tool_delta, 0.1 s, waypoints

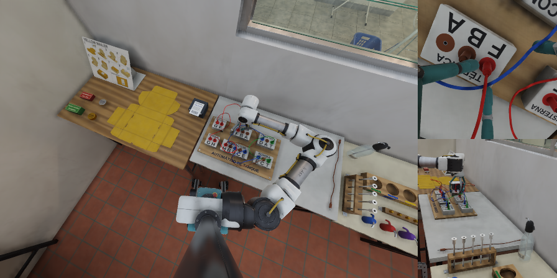R 209 925 436, 0 100 0, -92 0 38, 67, tips 0 -20 200, 61 36 199, -26 15 200. Base. Camera 1006, 0 93 36, 100 0 0

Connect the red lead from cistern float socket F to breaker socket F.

R500499500500500501508t500500500i502500500m492504500
